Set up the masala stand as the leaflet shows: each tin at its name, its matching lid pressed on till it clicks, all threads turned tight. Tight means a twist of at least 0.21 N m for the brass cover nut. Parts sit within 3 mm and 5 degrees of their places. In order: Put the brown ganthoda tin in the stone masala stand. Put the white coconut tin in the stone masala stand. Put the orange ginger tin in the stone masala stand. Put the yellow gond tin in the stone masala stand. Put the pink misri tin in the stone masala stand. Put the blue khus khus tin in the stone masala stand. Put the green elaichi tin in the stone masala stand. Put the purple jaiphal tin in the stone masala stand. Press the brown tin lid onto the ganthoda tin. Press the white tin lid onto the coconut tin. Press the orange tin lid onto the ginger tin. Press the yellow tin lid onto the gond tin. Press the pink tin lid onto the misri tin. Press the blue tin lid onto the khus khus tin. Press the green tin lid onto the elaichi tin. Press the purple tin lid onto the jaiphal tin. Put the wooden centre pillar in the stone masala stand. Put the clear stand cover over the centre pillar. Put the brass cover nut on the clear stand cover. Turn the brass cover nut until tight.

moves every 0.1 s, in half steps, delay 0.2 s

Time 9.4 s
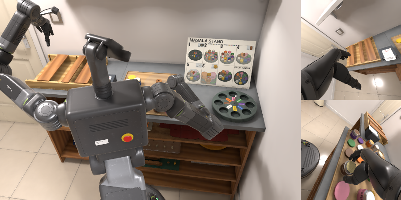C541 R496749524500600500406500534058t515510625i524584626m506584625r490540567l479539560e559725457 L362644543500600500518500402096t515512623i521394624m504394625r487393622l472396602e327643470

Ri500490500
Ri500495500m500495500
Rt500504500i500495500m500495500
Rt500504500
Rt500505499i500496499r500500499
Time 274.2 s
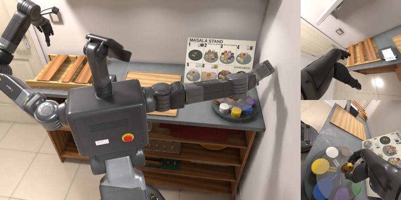C541 R609734527500600500413499549031t515523624i523569625m506570625r490540566l479539559e581669465 L363644543500600500518500402096t515512623i521394624m504394625r487393622l472396602e326644470

Rm500496500
Ri500499500m500499500
Rt501513497i499492499m500494498r500500498l500500498
Rt502521493i499488497m500490496r500500497
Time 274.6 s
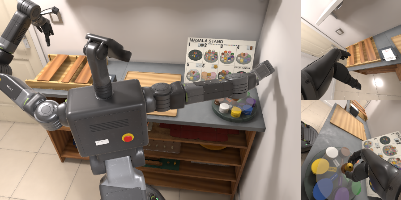C541 R609734527500600500413499549027t515526624i524569625m506567625r490540566l479539559e581669465 L363644543500600500518500402096t515512623i521394624m504394625r487393622l472396602e326644470

R498498499500518500500t502523492i499488497m500489495l501500497
R498498499498542499500t502521493i499489497r500500497
R499498497498574499500r500500497l501501498
R497498497501598498500t502518494i498491498m500492497r500500497l500500498
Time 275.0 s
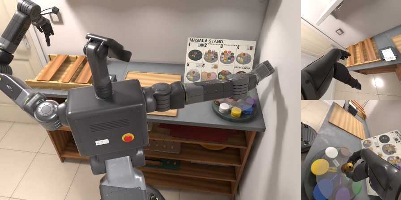C541 R609734527500600500416500555022t515529624i524567625m506566624r490540563l479539557e581669464 L363644543500600500518500402096t515512623i521394624m504394625r487393622l472396602e326644470

R497498497501610498500t503520493i498490497m500491497r500500497l500500498
R497498497501612498500t503522492i498489497m499490496l500500498
R498498499500600500500t504524491i498488496m499488495r500501497l500501498
R498498499503582499500t503523492l500501498
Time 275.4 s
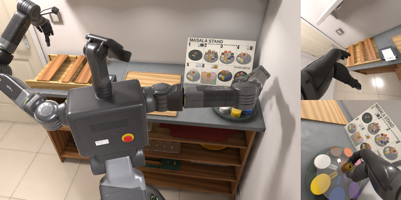C541 R609734527500600499473501596022t515529624i524567625m506566625r491540559l479540554e582663441 L363644542500600500518500402096t515512623i521394624m504394625r487393622l472396602e326644470

R498498499503568499500t503522492
R498498499501562498500t502518494i499490497m500491497r499501499l500501498
R497498501500558500500t502515496i499491498m500493498
R497498501500550500500t502514496i499492498r499501499l500501499e486432542
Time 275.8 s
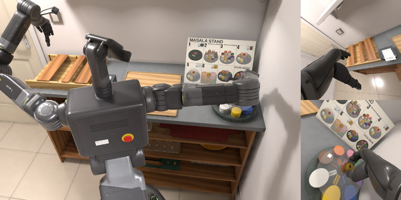C541 R609734527500600500517500599022t515529624i524567625m506566624r491541557l479541552e581654437 L362644542500600500518500402096t515512623i521394624m504394625r487393622l472396602e327644470

R496498501499546502500r500502499e490458535
R496500501499546502500e497486516
R497498501502546501500t502515495e503508499
R496500501500556500500t502518494i498490497m500492496
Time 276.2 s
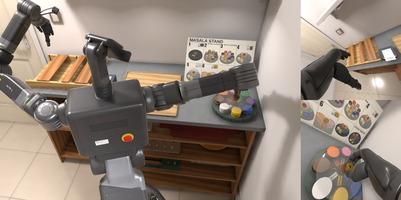C541 R609734527500600499548501588023t515529624i524567625m506566625r490543556l478542551e578641444 L363644543500600500518500402096t515512623i521394624m504394625r487393622l472396602e327644471

R497498501500578500500t503522493i498489497m500490496
R497498501500598500500t503521493
R497498501501610498500t504526490i498486496m500488495
R499498504500616500500
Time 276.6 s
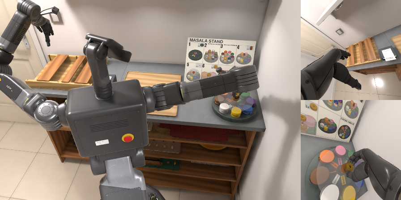C541 R609734527500600500584500554022t515529624i524567625m506565624r490543556l478542551e580646446 L363644542500600500518500402096t515512623i521394624m504394625r487393622l472396602e327644470

R499498504500618500500t504527490i498485496m500487495
R499498502500620500500
R499498502497620501500t505526491i498487496m500489496
R499498502497618501500t505524492i498489497
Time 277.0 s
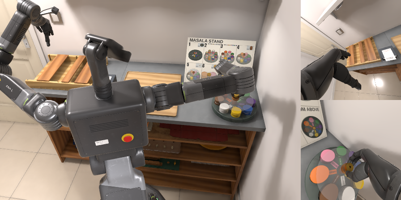C541 R609734527500600501600500491022t514528624i524566625m506565624r490543556l478542551e581653454 L362644542500600500518500402096t515512623i521394624m504394625r487393622l472396602e327644470

R497498501497602501500t505521493i498490497m500491497
R497498501500580500500t505519495i499491498m500492498
R497498501499548502500t505517495i499492498m500493498
Rt505516496
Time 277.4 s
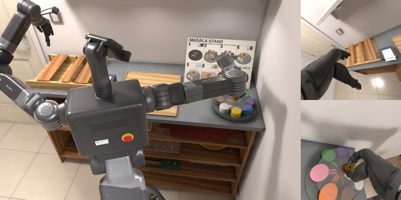C541 R609734528501600500565500424023t514528624i524566625m506565625r490543556l478542551e580669471 L363644543500600500518500402096t515512623i521394624m504394625r487393622l472396602e327644471

R498500499t505515496i499492498
hold
Rt504513496i499493498m500494497
R497500501500496500500t501506499i499497499m500497499
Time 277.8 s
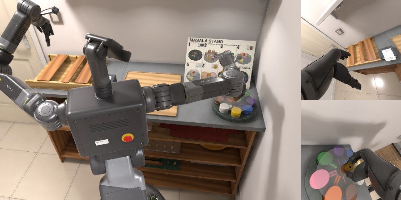C541 R609734528500600500558500419023t515528624i524566625m506565625r490543556l478542551e579671473 L363644543500600500518500402096t515512623i521394624m504394625r487393622l472396602e327644471

R499498502500494500500t499500500i499500500m500501500
R500498500500490500500t500499500i500501500
R498500499501488503500t500498500i500502500m500502500
R496500499499474502500t501498500i500502500m500502500
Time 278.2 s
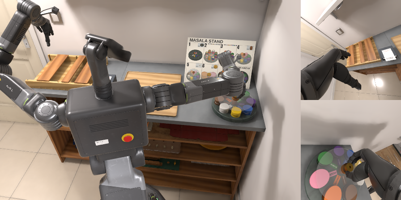C541 R609734528501600500560499420026t514526624i524567625m506567625r490543556l478542551e579671473 L363644543500600500518500402096t515512623i521394624m504394625r487393622l472396602e327644471

R496498499499456502500t500497500i500504500m500504500
R498496499500424500500t500495500i500504500m500505500r500498504l500498504
R498496499502396501500t500496500m500505500l500499503e512434428
R497496497500376500500m500502500r500498507l501498505
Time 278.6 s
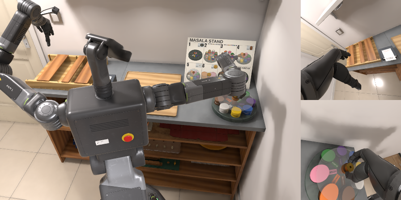C541 R609734528500600500580500440034t514523624i524572625m506571625r490542557l478541551e581666467 L363644543500600500518500402096t515512623i521394624m504394625r487393622l472396602e327644470

R498496495500370500500r500500504
R498496495500368500500m500499500r500500502l500500502
R497498497499368502500r500500502l500500502
R498496499502388501500r500499503l501499502
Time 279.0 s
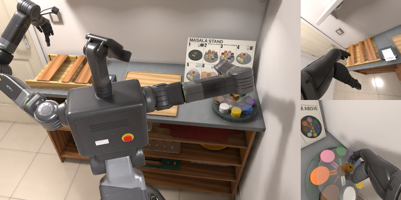C541 R609734527501600500600499508038t514520624i524573625m506573625r490541563l479539556e581655455 L362644543500600500518500402096t515512623i521394624m504394625r487393622l472396602e326644470

R501496498502416501500r500500502l501499503
R500496500502440501500r500500502
R500496500500448500500
R500498500500448500500
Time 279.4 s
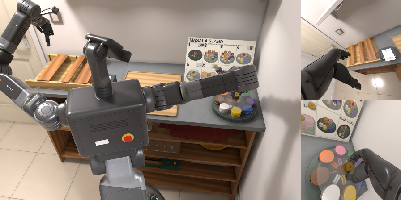C541 R609734527500600499570500572037t514520624i524573625m506573625r490540565l479539559e579643445 L363644542500600500518500402096t515512623i521394624m504394625r487393622l472396602e327644471

R502496501502450501500
R502496501502454501500e507526479
R500496500501456498500
R498498499500456500500
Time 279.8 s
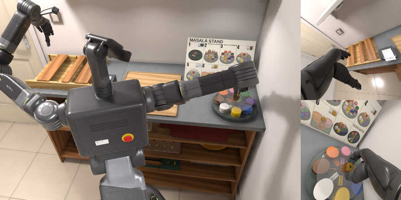C541 R609734527500600500546501589037t514520624i524573625m506573625r490540566l479539560e578640445 L363644543500600500518500402096t515512623i521394624m504394625r487393622l472396602e327644470

R498498499500456500500
R497498501500454500500
R496498501498444499500
R497498501500428500500
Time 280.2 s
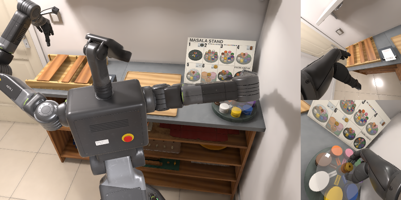C541 R609734527500600500520500598037t514520624i524573625m506573625r490540566l479539560e580650439 L363644542500600500518500402096t515512623i521394624m504394625r487393622l472396602e326644470

R497498501500414500500
R499498502500398500500
R499498502501382498500
R499496504500384500500
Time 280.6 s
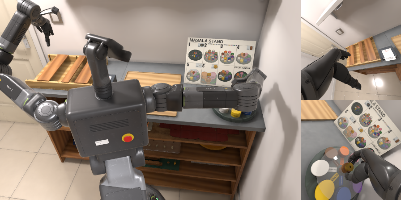C541 R609734527500600500472500596037t514520624i524573625m506573625r490540566l479539560e582663439 L363644542500600500518500402096t515512623i521394624m504394625r487393622l472396602e326644470

R497496503500400500500
R497496501500434500500
hold
hold
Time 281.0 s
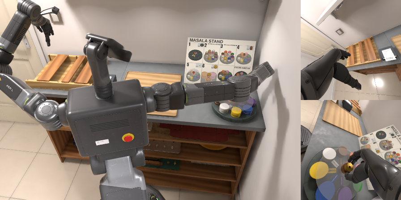C541 R609734528499600501417499556037t514520624i524573625m506573625r490540566l479539560e582668460 L363644543500600500518500402096t515512623i521394624m504394625r487393622l472396602e326644470

R497500497498498499500
hold
hold
R498498499t501504500i500496500m500496500
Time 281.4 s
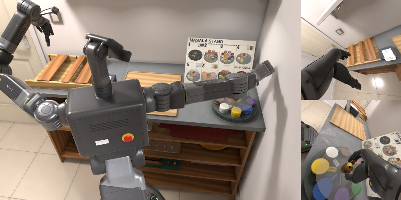C541 R609734527499600500413499549037t514520624i524573625m506573625r490540566l479539560e581669466 L363644542500600500518500402096t515512623i521394624m504394625r487393622l472396602e326644470

Rt501505500i500495500m500495500
Ri500495500m500495500
Rt500504500i500495500m500495500
Rt500504500i500496500m500496500
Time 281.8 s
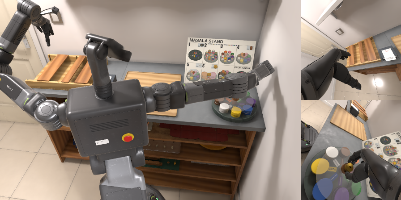C541 R609734527500600500413500549030t515524624i524569625m506569625r490540566l479539560e581669466 L363644543500600500518500402096t515512623i521394624m504394625r487393622l472396602e326644470

Rt500501500i500499500m501500500
Rt501510498i499494499m500495498r500500499l500501499
Rt502524492i498488496m499489495r500500497l500500498
R498498499500508500500t503530488i498484494m499485493l501500497
R498498499500528500500t502526490i498486495m499487494r500500497l501500497
R498496499501556498500t502525491i498486496m500486495r500500497
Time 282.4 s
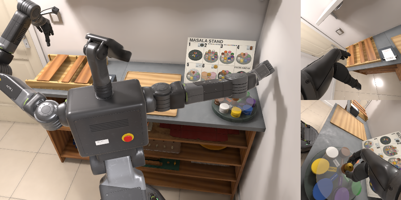C541 R609734527500600500413500549023t516528624i524566625m506566625r490540564l479539558e581669466 L363644543500600500518500402096t515512623i521394624m504394625r487393622l472396602e326644470

R499496497501586498500t502524492r500500497l500500498
R499498497500604500500t502523493i498487497m500487496r500500497l500500498
R499498497500612500500t502521493i498489496m499489496r500500497l500500498
R499498497500608500500t502518495i498490497m499490497l500501498
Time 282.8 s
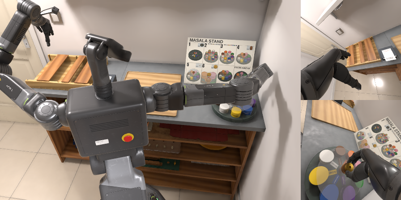C541 R609734527500600500447500585023t515528624i525565625m507566625r490540560l479539555e583666448 L362644543500600500518500402096t515512623i521394624m504394625r487393622l472396602e326644470

R499498497501592498500t502515496i498492498m499492497r500501498l500501498
R499498497501574498500t502514496
R499498497501566498500i498492498r499501498l500501499
R501498498500562500500t501513496l500501499e488428521
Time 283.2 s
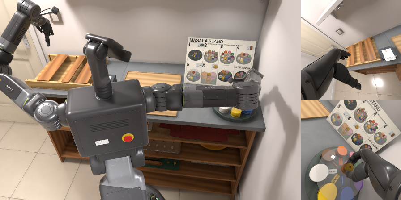C541 R609734527500600500506500600023t515528624i524566626m506566625r491541558l479540552e581656438 L362644543500600500518500402096t515512623i521394624m504394625r487393622l472396602e326644470

R498498499500556500500t501514496i498491497r499501499l500501499
R498498499500550500500t501516496i499490497m500491497r500502499l500501499e487440538
R496498499500546500500t501519495i499489497m500490497
R496498499500546500500t501520494m500489496
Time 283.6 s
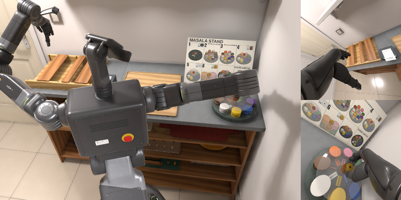C541 R609734527500600500538500592023t516527624i524565626m506566625r490542556l478541551e579646441 L363644543500600500518500402096t515512623i521394624m504394625r487393622l472396602e327644470

R496498499500552500500t502519494
R498500499500570500500t502517495i498490497m500490496
R498498499500590500500t502516495i498491497
R498498499500606500500t502515496m499491497
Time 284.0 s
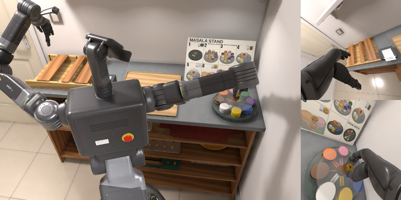C541 R609734527500600500570500571023t515528624i525565626m507566625r490543556l478542551e579642445 L363644543500600500518500402096t515512623i521394624m504394625r487393622l472396602e327644470

R497498501500614500500i498492498
R497498501498618499500t502516496
R497498501497620501500i498492498
R497498501499620502500
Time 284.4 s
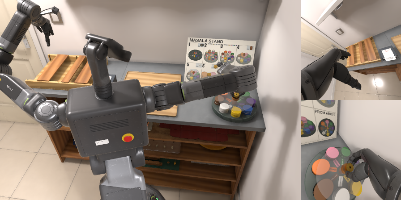C541 R609734527500600501598500518023t515527624i524565625m506566625r490543556l478542551e580648450 L363644543500600500518500402096t515512623i521394624m504394625r487393622l472396602e326644470

R497498501499618502500
R496498501497610501500t503515496i499493498m500493497
R496500501497594501500
R496500501499560502500
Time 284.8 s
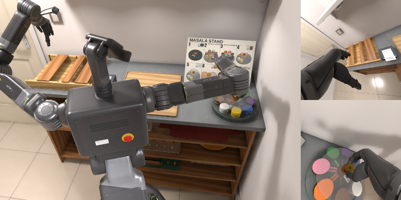C541 R609734528500600501578500437023t514527624i523565625m506566625r490543556l478542551e580666468 L363644543500600500518500402096t515512623i521394624m504394625r487393622l472396602e327644470

R496498501500528500500
Rm500492497
hold
Rt503516496i499492498
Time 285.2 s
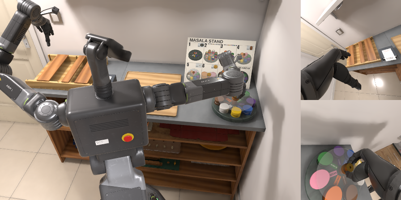C541 R609734528501600500558500419023t515527624i524565626m506566625r490543556l478542551e579671473 L363644543500600500518500402096t515512623i521394624m504394625r487393622l472396602e326644470

Rt502510498i499495499m500495499
R496498501499496502500t500502500i500499500m500499500
R497498501499492502500t500499500i500501500m500501500
R498498499500490500500t500498500i500501500
R498498499500482500500t500498500i500501500m500501500
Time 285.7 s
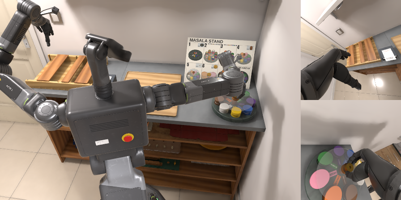C541 R609734528500600500560500420026t515526624i524567626m506567626r490543556l478542551e579671473 L363644543500600500518500402096t515512623i521394624m504394625r487393622l472396602e326644470

R496498499500464500500t500497500i500502500m500502500
R498498499500440500500t500495500i499506499m500506499r500498502l500499502
R499498497502414501500t500496500i500505499r500499504l500499503
R499496496502396501500m500503500r500497504l501498506e509428429
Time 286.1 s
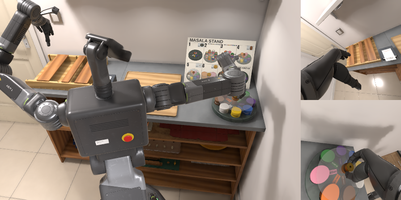C541 R609734528500600499572500431030t515524624i524569626m506569626r490543556l478542551e580669471 L363644543500600500518500402096t515512623i521394624m504394625r487393622l472396602e326644470

R498496495500388500500r500499506l500499504
R497496497500386500500m500499500r500500504l500500503
R499496497500386500500r500500504l500500502
R499496497502386501500
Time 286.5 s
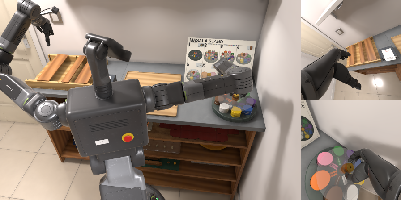C541 R609734527500600499600500500038t515521624i524573625m506573625r490540563l478540557e581653455 L362644543500600500518500402096t515512623i521394624m504394625r487393622l472396602e326643470

R498496499502390501500r500500502l501500501
R499498497502398501500l501500501
R500496500502420501500r500500501
R502496501502440501500
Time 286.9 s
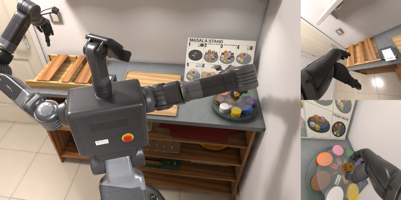C541 R608735527500600499575501566038t515520624i524573625m506573625r490540565l479540558e579643446 L363644542500600500518500402096t515512623i521394624m504394625r487393622l472396602e326643470

R501496503502454501500l500499501
R502496501501458498500
R503496499501460498500
R503496499501456498500
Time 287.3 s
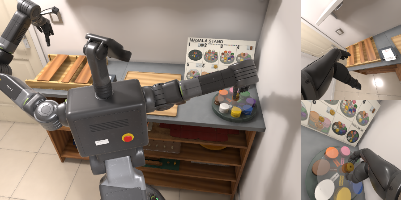C541 R609734527500600499547501588038t515520624i524573625m506573625r490540566l479539559e578639446 L363644543500600500518500402096t515512623i521394624m504394625r487393622l472396602e326643470

R498498499500448500500
R497498501500442500500
R496498501500440500500
R497498501500434500500
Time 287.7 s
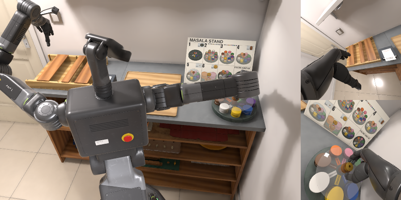C541 R609734527500600500522500597037t515520624i524573625m506573625r490540566l479539559e580648440 L363644542500600500518500402096t515512623i521394624m504394625r487393622l472396602e326643470

R497498501500428500500
R497496503500442500500
hold
hold
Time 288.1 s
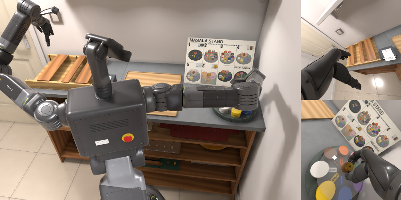C541 R609734527500600500480500598037t515520624i524573625m506573625r490540566l479539559e582661439 L363644542500600500518500402096t515512623i521394624m504394625r487393622l472396602e326643470

hold
R498496499500500500500
hold
R500498500t500504500i500497500m500497500
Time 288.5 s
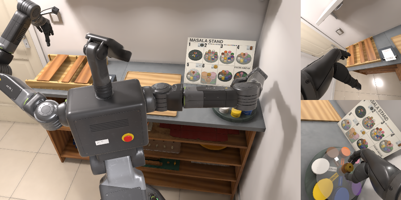C541 R609734527500600500472500596037t515520624i524573625m506573625r490540566l479539559e582663441 L363644543500600500518500402096t515512623i521394624m504394625r487393622l472396602e326643470

Rt500505500i500496500m500496500
R500498500t500505500i500496500m500496500
Rt500504500i500496500m500496500
Rt500504500i500496500m500496500
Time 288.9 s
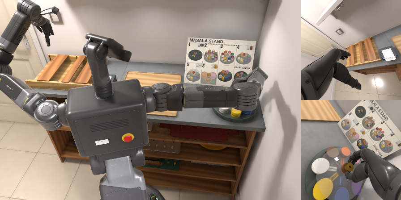C541 R609734527500600500472500596030t515524624i524570625m506570625r490540566l479539559e582663441 L363644543500600500518500402096t515512623i521394624m504394625r487393622l472396602e326643470

Rt500504500i500501500m500496500
Ri499499500m500499500
Rt502518495i498491498m500492497r500500498l500501498
Rt503530489i498484496m500487494r500500497l501500497
Rt503528489m500487494r500500497l501501497
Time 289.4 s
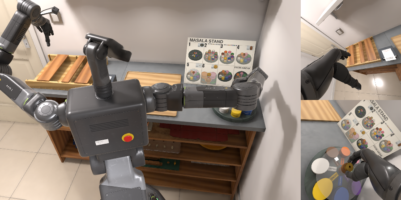C541 R609734527500600500472500596025t515528625i524569625m506567625r490540566l479539559e582663441 L363644543500600500518500402096t515512623i521394624m504394625r487393622l472396602e326643470

Rt503529488i498484495m499485494r500500497l501501498
Rt504530488i498483495r500500497l500500498
R497498501501504498500m499485494r500500497l500500498
R497498501501518498500t504531487m500485494r500500497l500500498
R496498501500536500500t504532486i497482494r500500497l500501498
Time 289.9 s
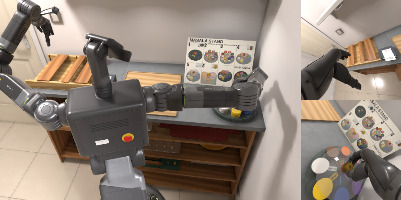C541 R609734527500600500472500596021t515530624i524567625m505565625r490540562l479540556e582663441 L363644543500600500518500402096t515512623i521394624m504394625r487393622l472396602e326643470

R496498499500558500500t504533486m500485494l500501498
R498498499500570500500t505533485r500501498l500501498
R497498501500566500500t506537483i497480493m500482492
R497498501500556500500t506539481i496478492m500481491l500501499
